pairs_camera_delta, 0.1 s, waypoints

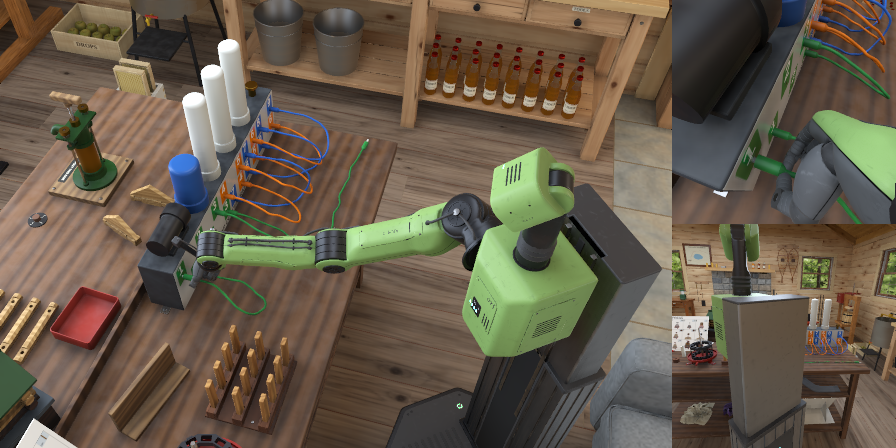R -363 156 1757, -45 76 47, 25 -40 88, 0, tips 18 37 105, 19 53 107, 6 45 62, -10 43 56. Base. Camera 2345, 0 -65 -76

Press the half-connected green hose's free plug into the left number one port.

position x=-6 y=-4 z=-2 rotation rx=-0.4 ry=-0.8 rz=+0.0 grip=+1 thumb thumb_x=+1 thumb_y=+14 thumb_z=-8 index index_x=+3 index_y=-15 index_z=-9 middle middle_x=+0 middle_y=-1 middle_z=+1 ring ring_x=+0 ring_y=+0 ring_z=+0 | base forward=+0 left=+0 turn_left=+0.0
